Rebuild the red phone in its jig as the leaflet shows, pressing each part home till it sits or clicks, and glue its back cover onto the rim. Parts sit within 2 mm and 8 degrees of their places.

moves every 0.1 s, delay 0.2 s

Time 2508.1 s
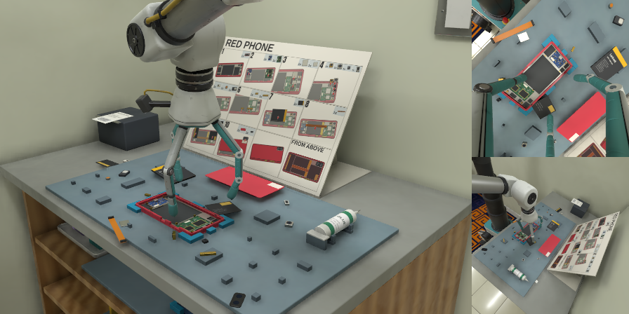C520 R484592448495599514548490587115t500436700i555531700m444532700e516481359

hold
hold
hold
hold
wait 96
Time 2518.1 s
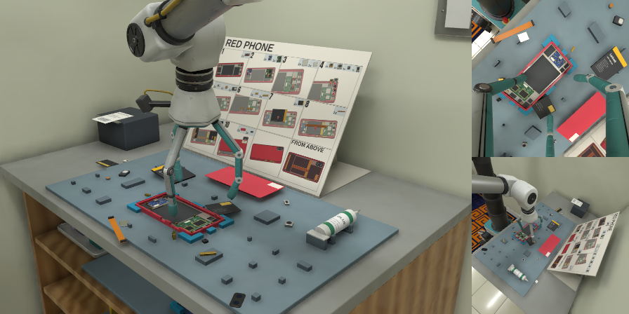C520 R484592448495599514548490587115t500436700i555531700m444532700e516481359

hold
hold
hold
hold
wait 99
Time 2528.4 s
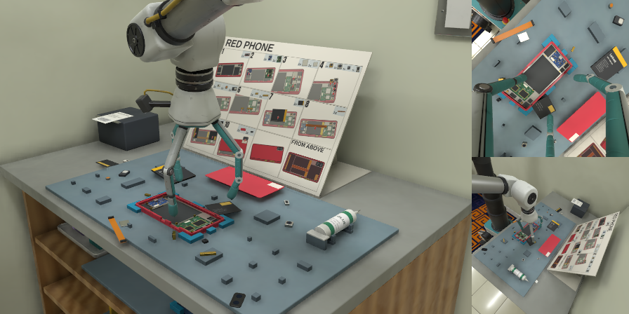C520 R484592448495599514548490587115t500436700i555531700m444532700e516481359

hold
hold
hold
hold
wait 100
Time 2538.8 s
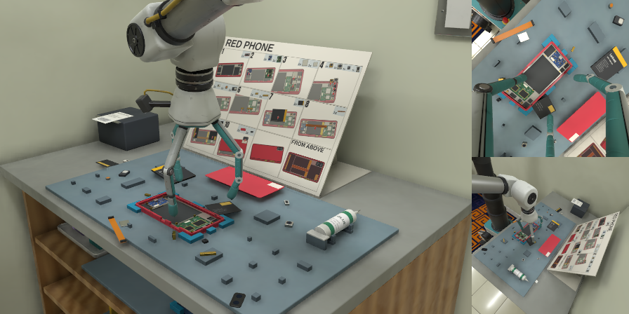C520 R484592448495599514548490587115t500436700i555531700m444532700e516481359

hold
hold
hold
hold
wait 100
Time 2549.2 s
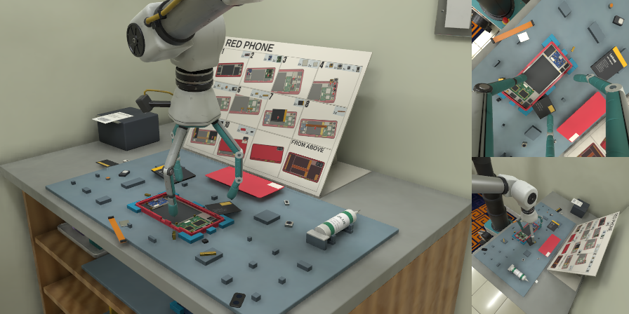C520 R484592448495599514548490587115t500436700i555531700m444532700e516481359

hold
hold
hold
hold
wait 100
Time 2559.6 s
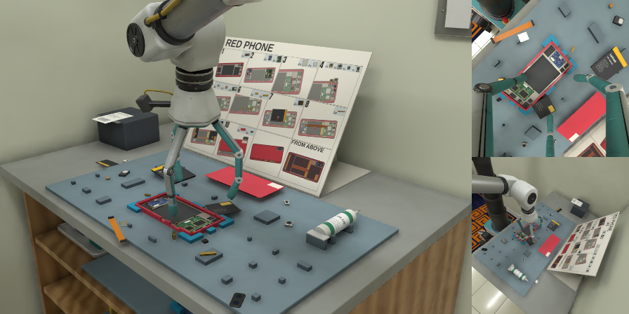C520 R484592448495599514548490587115t500436700i555531700m444532700e516481359

hold
hold
hold
hold
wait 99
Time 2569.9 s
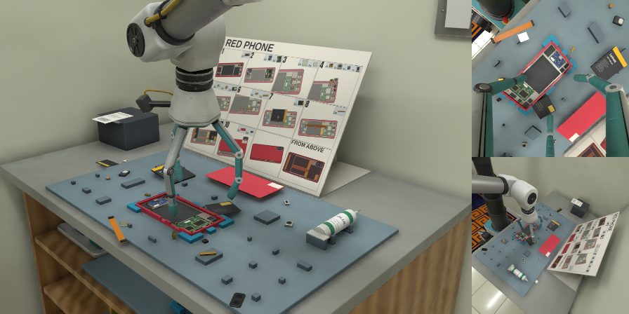C520 R484592448495599514548490587115t500436700i555531700m444532700e516481359

hold
hold
hold
hold
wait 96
